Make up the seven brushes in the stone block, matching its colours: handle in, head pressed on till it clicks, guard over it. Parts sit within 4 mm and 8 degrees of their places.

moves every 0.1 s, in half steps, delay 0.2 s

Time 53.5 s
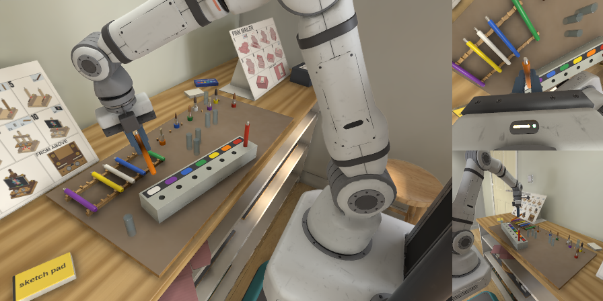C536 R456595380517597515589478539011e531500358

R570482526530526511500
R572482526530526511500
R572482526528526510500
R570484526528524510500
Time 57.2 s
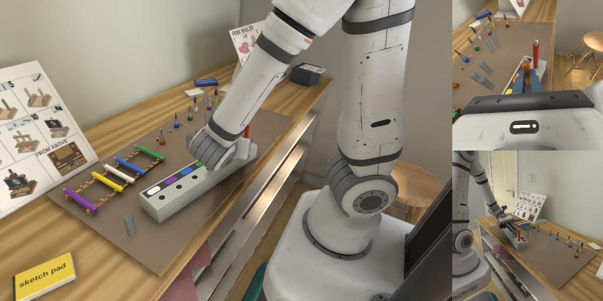C536 R509602401524551583596500472013e545494352

hold
hold
hold
hold
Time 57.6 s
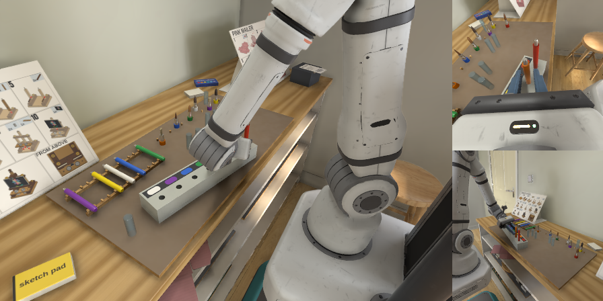C536 R509603401524551583596500472024e545494352

R500468500
R500436500497496497500
R500418500485490494500
R498420499474484490500
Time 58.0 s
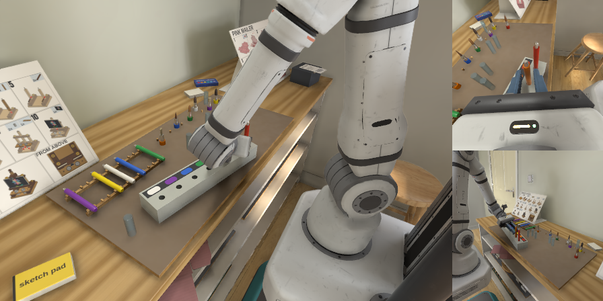C536 R509597401524551583596499472024e552493352

R485428496466480488500
R470438489465480486500
R446466485466480486500
R431492480466478486500
